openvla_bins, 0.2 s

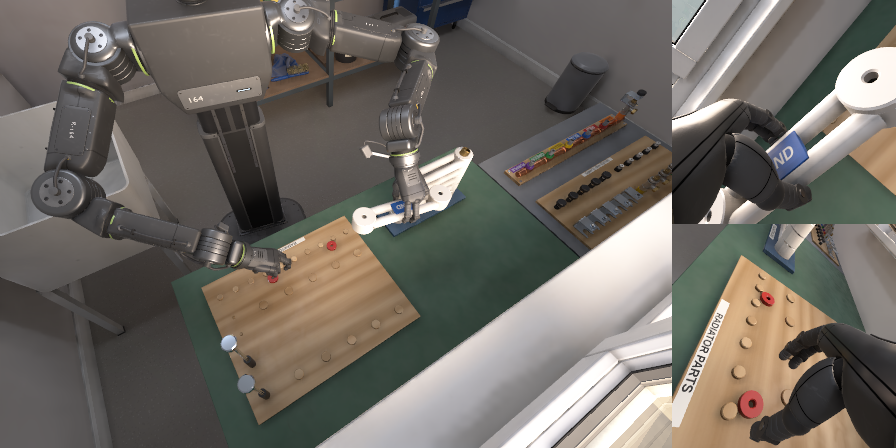R -174 116 861, -1 54 84, 98 -17 11, 65, tips 12 0 105, 20 78 105, 5 78 105, -8 33 56, -17 33 50. L 156 -36 769, 1 52 85, -36 -79 49, 46, tips 12 -11 105, 20 -69 105, 6 -69 105, -8 -36 47, -18 -35 43. Base. Camera 1642, 2 -54 -84

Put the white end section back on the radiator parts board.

128 128 128 128 128 128 208 128 128 128 128 128 128 128 128 128 128 128 128 128 128 128 106 159 128 127 133 134 98 128 128 128 128 128 128 128 128 128 128 128 128 128 128 128 128 128 128
